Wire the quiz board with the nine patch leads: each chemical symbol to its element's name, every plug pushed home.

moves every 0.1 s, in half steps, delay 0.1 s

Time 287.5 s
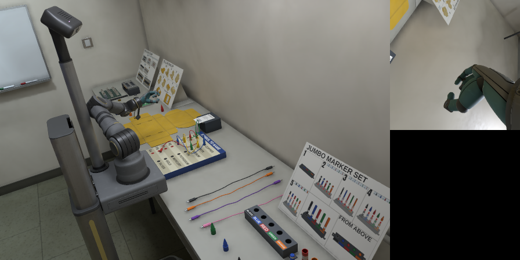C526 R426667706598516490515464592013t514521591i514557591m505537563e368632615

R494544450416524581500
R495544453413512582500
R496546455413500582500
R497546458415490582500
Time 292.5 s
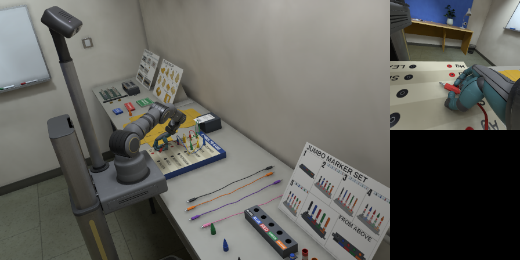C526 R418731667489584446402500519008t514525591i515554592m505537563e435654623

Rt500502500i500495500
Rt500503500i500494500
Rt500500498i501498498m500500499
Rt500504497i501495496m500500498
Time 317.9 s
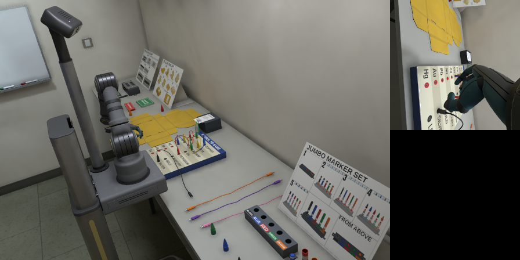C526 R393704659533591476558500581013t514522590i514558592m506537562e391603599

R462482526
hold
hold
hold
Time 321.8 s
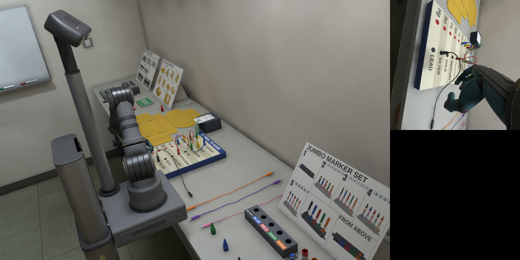C526 R416702611541580456546523586013t514522590i514558592m506537562e415605556

R556526462401442516500
R554526463401438527500
R551524464403438537500
R551524464410436548500
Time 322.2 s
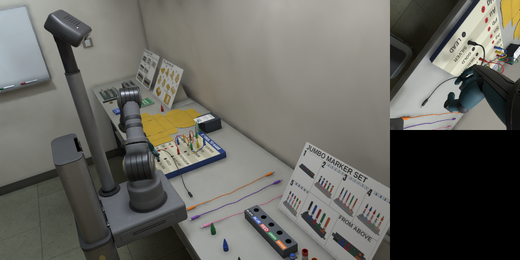C526 R425706605554554435519567571013t514522590i514558592m506537562e421610563

R549522464415436556500
R549522464422436566500
R549520464427438574500
R552520463435440582500
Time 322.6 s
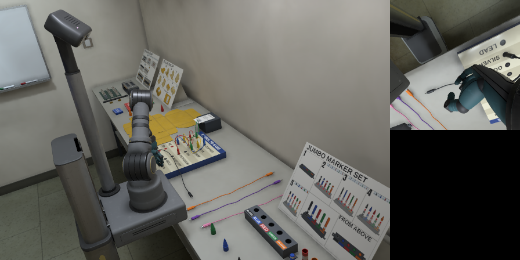C526 R433709599565538434477592531013t514522590i514558592m506537562e431616568

R552520463443442589500
R554522461454446598500
R557524460465450604500
R559528461477458607500
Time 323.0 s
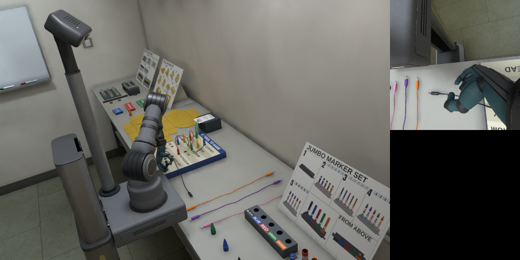C526 R441713593565548441434574488013t514522590i514558592m506537562e445621569

R559530461486466604500
R555534464497478594500
R552536467502486581500
R544540470506494561500
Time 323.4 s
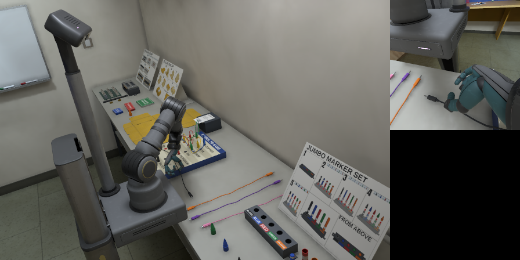C526 R449718587542573446410526466013t514522590i514558592m506537562e461629565

R536542476505496541500
R526542483504500523500
R516540487
R510530491500500504500
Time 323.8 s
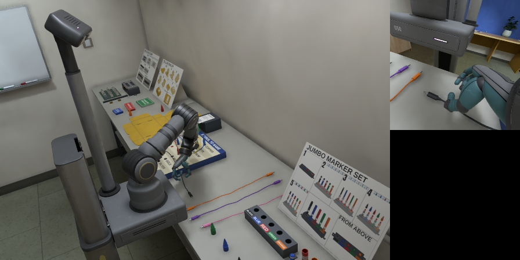C526 R454725584521583449407501464013t514522590i514558592m506537562e470636561

hold
hold
hold
hold
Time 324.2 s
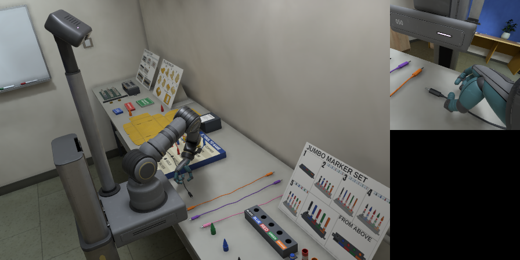C526 R455729583519584449407500464013t514522590i514558592m506537562e471638561

hold
hold
hold
R498498499
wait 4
R506508485
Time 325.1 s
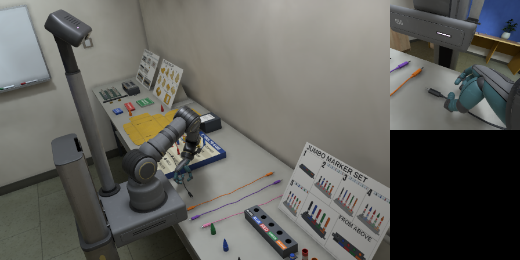C526 R455729583520584449407500464013t514522590i514558592m506537562e471638561

R511518472500498500500
R516530459
R519538454500496500500
R517542457
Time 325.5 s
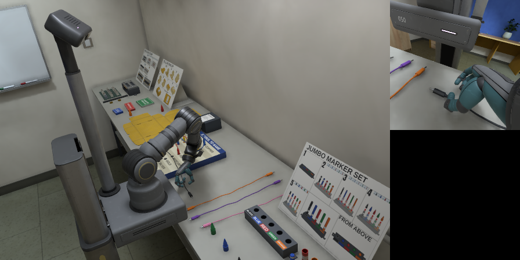C526 R456731580520584449407500463013t514522590i514558592m506537562e472639560

R513544467
R509538478
R505530487
R503520493
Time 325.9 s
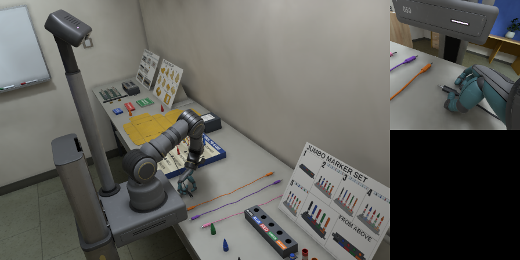C526 R459739574521584449408500462013t514522590i514558592m506537562e474641559

hold
hold
hold
Ri500499500
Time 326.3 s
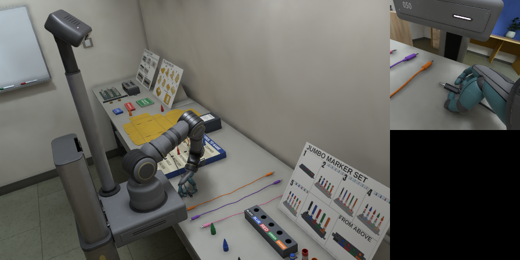C526 R459741573521584449408500462013t514522590i514558592m506537562e474643560

hold
Rt501505500i501495500
hold
Ri500495500
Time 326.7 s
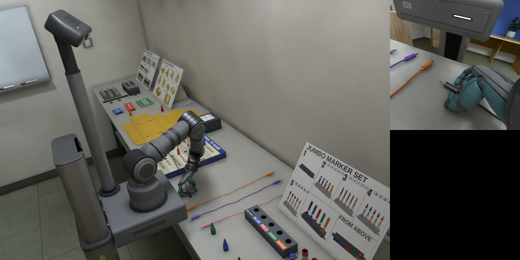C526 R459741573521584449408500462010t514523590i515555592m506537562e474643560

Rt500502500i500495500
Ri501495500
Rt500501500i501495500
Rt500499499i500499499
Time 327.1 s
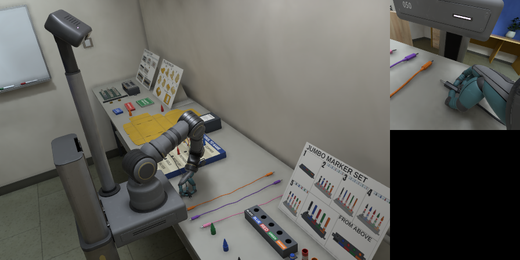C526 R459741573521584449408500462004t515526590i515550592m506537562e474643560

Rt500502498i500497497m500500499
Rt501506497i501495496m500500497
Rt500504498i500497498
Rt500503500i500497500m500500497
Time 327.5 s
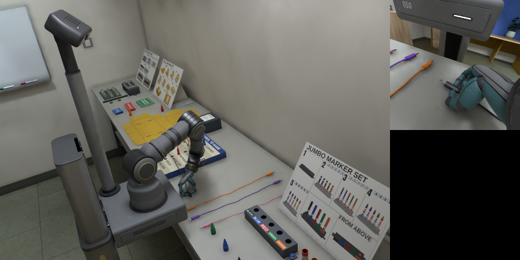C526 R459741573521584449408500462003t515527589i516548590m506537560e474643560

Rm500500497
hold
Rt501504499i501496499m500500497
hold
